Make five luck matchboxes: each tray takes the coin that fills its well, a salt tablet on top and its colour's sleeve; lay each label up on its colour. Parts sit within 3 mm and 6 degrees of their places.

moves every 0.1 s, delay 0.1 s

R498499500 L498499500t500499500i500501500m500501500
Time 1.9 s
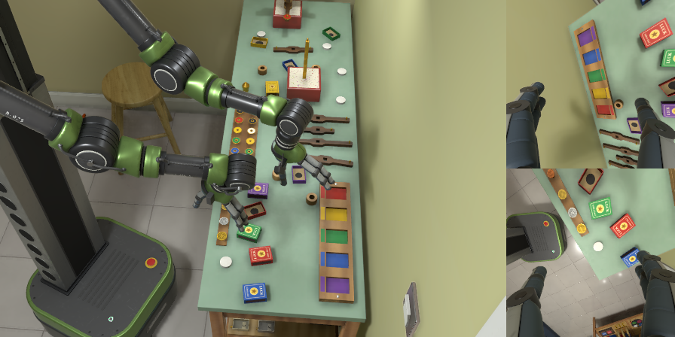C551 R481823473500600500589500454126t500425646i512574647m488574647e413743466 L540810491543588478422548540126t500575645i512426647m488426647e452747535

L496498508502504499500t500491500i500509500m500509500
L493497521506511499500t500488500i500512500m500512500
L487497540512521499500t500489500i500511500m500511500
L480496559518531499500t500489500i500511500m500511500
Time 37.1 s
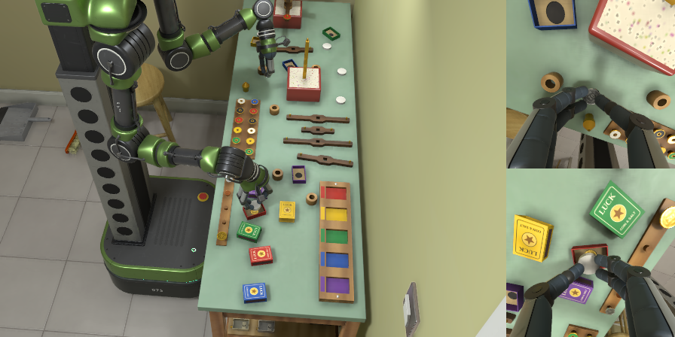C551 R505861511500600500407500464015t500482645i512514647m488514647e410820537 L519858666500600499530499405009t500515645i512488647m488488647e441821646

L554506555501492500500
L550511536501493500500
L540513520501494500500
L525511509
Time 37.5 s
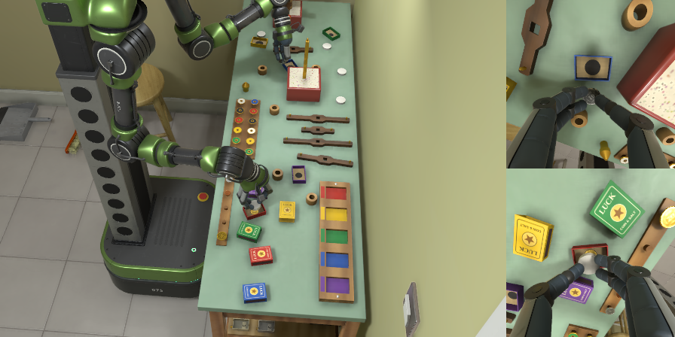C551 R505861511500600500407500464015t500482645i512514647m488514647e410820537 L536861683499600499539499408009t500515645i512488647m488488647e457817656

hold
hold
hold
hold
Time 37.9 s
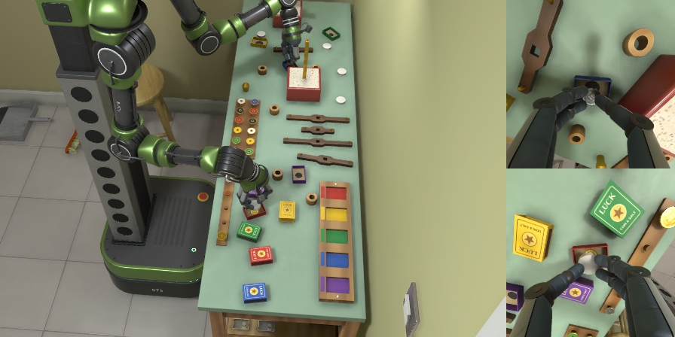C551 R505861511500600500407500464015t500482645i512514647m488514647e410820537 L540862684500600500540500408009t500515645i512488647m488488647e459816657

hold
hold
R499500499 L499499498
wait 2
R499500499
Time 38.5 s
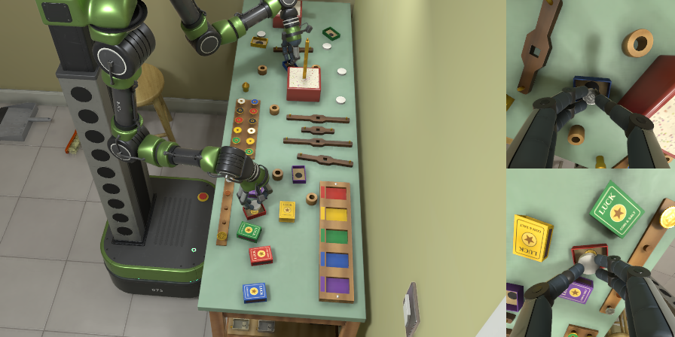C551 R505861511500600500407500464015t500482645i512514647m488514647e410820537 L540862684500600500540500408009t500515645i512488647m488488647e459816657

hold
hold
R499508499 L500506500
R498516499 L500512500500499499500
R497519499 L500515500
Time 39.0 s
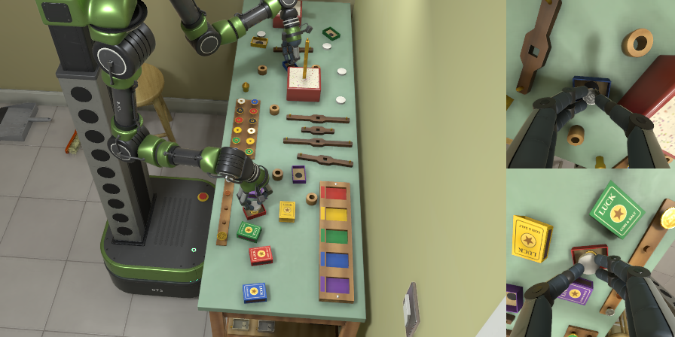C551 R505863510500600500407500464015t500482645i512514647m488514647e410820537 L540864684500600500541500409009t500515645i512488647m488488647e459816657

R498517499 L499513500
hold
L499504500
R499502500
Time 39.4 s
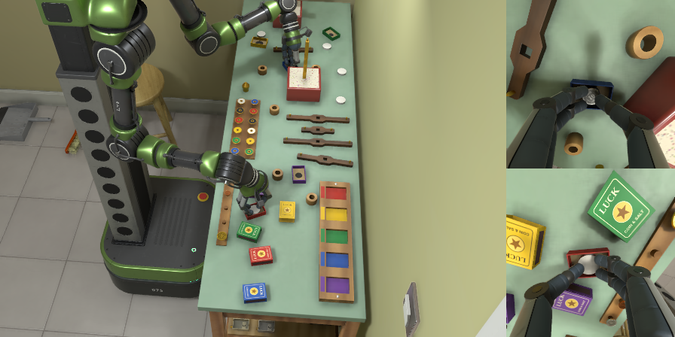C551 R504867510500600500407500464015t500482645i512514647m488514647e409820538 L540867684500600500541499409009t500515645i512488647m488488647e458816657

hold
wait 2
L499499500500499500500
R499500499500498500500t500507497i500495497m500494497 L499499500500498500500t500493497i500506497m500505497
Rt500502499i500500499m500500499 Lt500498499i500500498m500500499
